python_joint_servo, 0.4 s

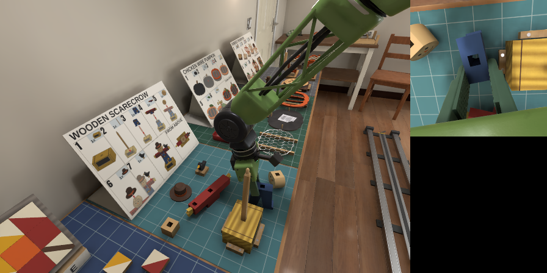R joints 9 47 97 -7 52 -15, 829 -147 56, -27 -5 -96, -18 98 0, 27. Torso joints 653. Camera 739 304 555, 40 -72 -56, -89 -46 -5
arm.servo_j([0.161, 0.814, 1.690, -0.116, 0.903, -0.258])
arm.gripper.move(0.027)
torso.move(0.653)

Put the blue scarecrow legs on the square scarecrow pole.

arm.servo_j([0.184, 0.750, 1.655, -0.001, 1.012, 0.001])
arm.gripper.move(0.001)
